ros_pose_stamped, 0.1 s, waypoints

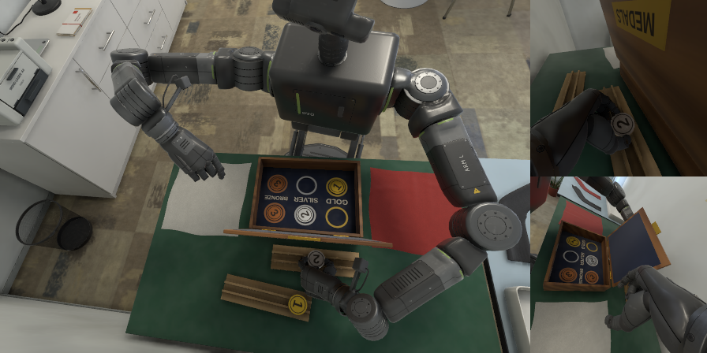R 372 -227 251, 0 0 -100, 32 95 0, 39, tips 15 9 124, 15 84 125, 6 44 74, -10 40 66, -21 39 60. L 476 79 24, -56 -11 -82, -19 98 0, 28, tips 15 -16 124, 14 -74 125, 6 -44 67, -10 -40 60, -21 -40 54. Base. Camera 606 68 835, -38 -23 -89, -31 94 -11
right_pose: {position: {x: 0.3721, y: -0.2266, z: 0.2515}, orientation: {x: -0.161, y: -0.987, z: 0.000, w: 0.002}}
right_gripper: {position: 0.0393}
right_thumb: {thumb_x: 0.0147, thumb_y: 0.0093, thumb_z: 0.1245}
right_index: {index_x: 0.0150, index_y: 0.0835, index_z: 0.1254}
right_middle: {middle_x: 0.0061, middle_y: 0.0436, middle_z: 0.0742}
right_ring: {ring_x: -0.0097, ring_y: 0.0401, ring_z: 0.0657}
right_little: {little_x: -0.0214, little_y: 0.0395, little_z: 0.0596}
left_pose: {position: {x: 0.4757, y: 0.0786, z: 0.0239}, orientation: {x: 0.088, y: -0.949, z: 0.030, w: 0.300}}
left_gripper: {position: 0.0279}
left_thumb: {thumb_x: 0.0150, thumb_y: -0.0161, thumb_z: 0.1241}
left_index: {index_x: 0.0144, index_y: -0.0744, index_z: 0.1250}
left_middle: {middle_x: 0.0062, middle_y: -0.0436, middle_z: 0.0668}
left_ring: {ring_x: -0.0099, ring_y: -0.0403, ring_z: 0.0595}
left_little: {little_x: -0.0211, little_y: -0.0396, little_z: 0.0544}
base: {forward: 0.0000, left: 0.0000, turn_left: 0.000}

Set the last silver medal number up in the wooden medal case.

right_pose: {position: {x: 0.3724, y: -0.2262, z: 0.2514}, orientation: {x: -0.159, y: -0.987, z: 0.000, w: 0.001}}
right_gripper: {position: 0.0396}
right_thumb: {thumb_x: 0.0147, thumb_y: 0.0090, thumb_z: 0.1244}
right_index: {index_x: 0.0141, index_y: 0.0839, index_z: 0.1253}
right_middle: {middle_x: 0.0061, middle_y: 0.0439, middle_z: 0.0733}
right_ring: {ring_x: -0.0097, ring_y: 0.0402, ring_z: 0.0653}
right_little: {little_x: -0.0208, little_y: 0.0396, little_z: 0.0590}
left_pose: {position: {x: 0.4795, y: 0.0817, z: 0.0374}, orientation: {x: 0.092, y: -0.949, z: 0.032, w: 0.299}}
left_gripper: {position: 0.0141}
left_thumb: {thumb_x: 0.0168, thumb_y: -0.0336, thumb_z: 0.1212}
left_index: {index_x: 0.0166, index_y: -0.0566, index_z: 0.1211}
left_middle: {middle_x: 0.0062, middle_y: -0.0436, middle_z: 0.0652}
left_ring: {ring_x: -0.0099, ring_y: -0.0409, ring_z: 0.0578}
left_little: {little_x: -0.0211, little_y: -0.0406, little_z: 0.0527}
base: {forward: 0.0000, left: -0.0002, turn_left: 0.000}
